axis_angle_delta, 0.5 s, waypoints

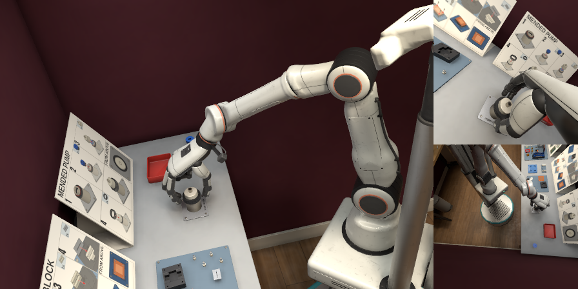R 590 167 64, -1 0 -100, 77 64 -1, 67, tips 21 22 177, 34 111 178, 9 111 178, -14 57 93, -30 57 82. Base. Camera -155 887 1069, 50 -60 -62, -82 -55 -14

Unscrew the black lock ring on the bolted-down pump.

position: 0.0 0.1 0.1; rotation: -0.03 -0.02 -1.00 18.5; gripper: 6.7; thumb: 0.0 -0.1 0.0; index: -0.1 -0.1 0.0; middle: 0.0 0.0 0.0; ring: 0.0 0.0 0.0; little: 0.0 -0.1 0.2
